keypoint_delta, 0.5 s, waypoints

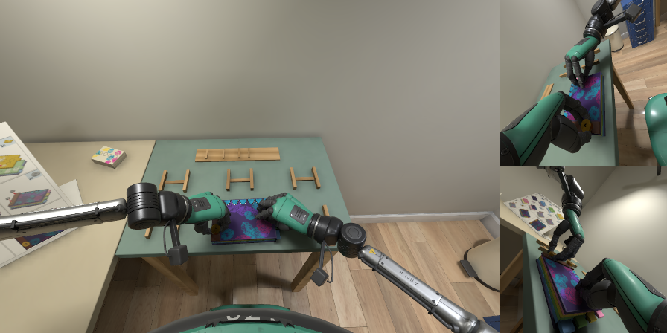R 32 529 265, -55 75 35, -65 -66 38, 0, tips 14 49 121, 23 53 126, 3 53 127, -13 47 122, -27 49 109. L -88 520 227, 0 100 0, -84 0 -54, 14, tips 11 -30 124, 23 -60 125, 6 -58 125, -10 -43 56, -22 -42 51. Base. Head 0 48. Camera 566, 0 77 64, 100 0 0

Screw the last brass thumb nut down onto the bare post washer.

R500510502503502496502503496t502499501i498492497m501493498r500500500l500500500 L500501503495500497502500502t500501500i500498500m500499500r499500500l501501500 B500500500 E499500
